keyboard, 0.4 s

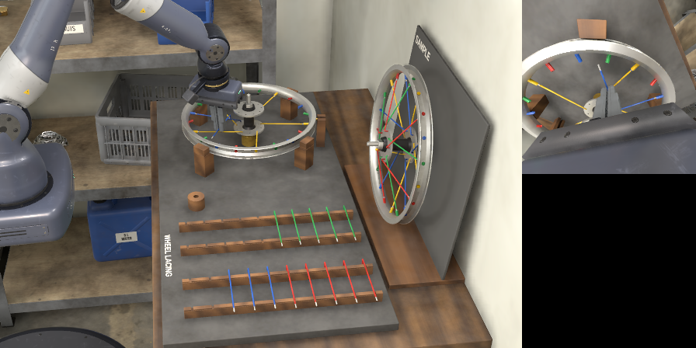R -97 934 1590, 5 99 16, -94 0 34, 1. Base. Camera 1036, 0 56 83, 100 0 0

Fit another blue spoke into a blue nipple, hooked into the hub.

> d8 f3 s5 k1 x1
